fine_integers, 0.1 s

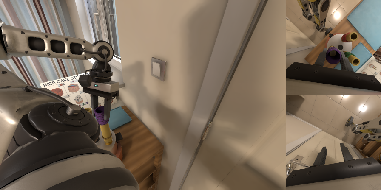R 210 -431 284, 0 0 -100, -66 75 0, 44. L 145 410 306, -25 -16 -95, -54 84 0, 41. Base. Head 55 33. Camera 91 73 581, 48 69 -54, 82 -57 0
21040,-43114,28363,11068,-29364,-37,4421,14483,41018,30559,8004,-27354,1224,4070,0,0,0,9594,5680

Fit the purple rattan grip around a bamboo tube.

21042,-43113,28363,11068,-29364,-36,4421,14482,41018,29659,8012,-27359,1224,3073,-15,-3,1,9590,5680
